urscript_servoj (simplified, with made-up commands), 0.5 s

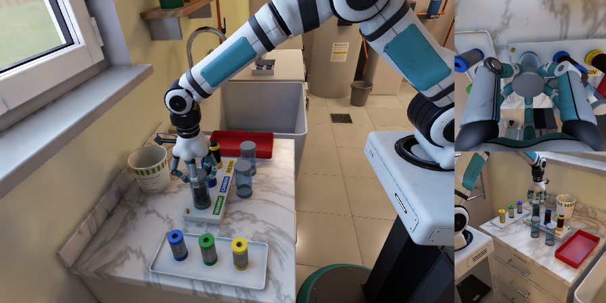R joints 1 37 87 0 56 152, 661 -7 149, 0 0 -100, -89 -45 0, 49, tips 0 -34 145, 30 -7 145, 15 26 145, -22 25 146, -34 -13 146. Torso joints 846. Base. Camera 479 557 650, 12 -80 -59, -99 -9 -8
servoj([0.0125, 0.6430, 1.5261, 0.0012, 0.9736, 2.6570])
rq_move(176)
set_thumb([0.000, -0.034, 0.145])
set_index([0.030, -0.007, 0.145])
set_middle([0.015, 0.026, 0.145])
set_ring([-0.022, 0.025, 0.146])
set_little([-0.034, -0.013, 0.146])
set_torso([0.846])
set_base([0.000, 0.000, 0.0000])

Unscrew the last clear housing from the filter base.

servoj([0.0115, 0.6402, 1.5241, 0.0070, 0.9808, 1.6096])
rq_move(199)
set_thumb([0.000, -0.004, 0.129])
set_index([-0.010, 0.002, 0.118])
set_middle([-0.005, -0.010, 0.117])
set_ring([0.006, -0.009, 0.116])
set_little([0.007, 0.004, 0.119])
set_base([0.000, 0.000, 0.0003])
